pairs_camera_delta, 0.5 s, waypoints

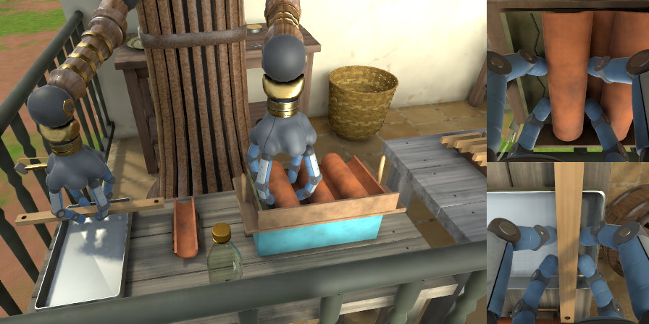R -371 116 872, 3 80 60, 59 -50 64, 41, tips 0 -31 178, 30 3 178, 2 30 178, -29 -2 178. L 84 54 783, 4 84 54, 59 -45 67, 68, tips 0 44 179, 44 -1 178, 1 -44 178, -43 1 178. Camera 655, -3 -80 -60

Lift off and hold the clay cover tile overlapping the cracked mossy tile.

R: position x=+0 y=-2 z=-1 rotation rx=+0.1 ry=-0.1 rz=+0.2 grip=+19 thumb thumb_x=+0 thumb_y=-9 thumb_z=+1 index index_x=+10 index_y=-3 index_z=+1 middle middle_x=-2 middle_y=+11 middle_z=+0 ring ring_x=-10 ring_y=+2 ring_z=+1 | L: position x=-1 y=+0 z=+0 rotation rx=+0.0 ry=-0.4 rz=-0.3 grip=-14 thumb thumb_x=+0 thumb_y=-13 thumb_z=-5 index index_x=-18 index_y=+4 index_z=-7 middle middle_x=-2 middle_y=+18 middle_z=-7 ring ring_x=+16 ring_y=-2 ring_z=-6
